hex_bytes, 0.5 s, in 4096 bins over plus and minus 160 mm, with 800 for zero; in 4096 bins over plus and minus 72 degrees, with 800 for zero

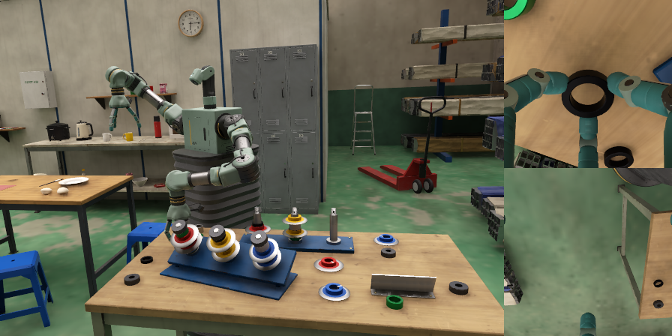R -641 185 1914, 0 100 0, 69 0 -73, 142, tips 0 -82 147, 71 41 147, -71 41 147. L -311 605 1480, 0 100 0, 79 0 -62, 38, tips 0 27 145, 23 -14 145, -24 -13 145. Base. Camera 647, -1 21 98, 100 5 0

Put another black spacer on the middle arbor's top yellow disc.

8037FB8008008008000008008008008008008008008008009799E4484800800800D59800800800800800800800800800800800800
